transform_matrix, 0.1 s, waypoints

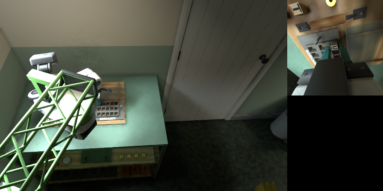R 709 142 67, 0 0 -100, 93 37 0, 33. Base. Camera -30 -364 1266, 59 14 -79, 31 -95 6
matrix: -0.370 0.929 0.001 0.709 0.929 0.370 0.003 0.142 0.002 0.002 -1.000 0.067; gripper: 0.033
base: 0.000 0.000 0.000

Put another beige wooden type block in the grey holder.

matrix: -0.147 0.987 0.063 0.741 0.988 0.143 0.065 0.173 0.055 0.072 -0.996 0.087
base: 0.000 0.000 -0.001
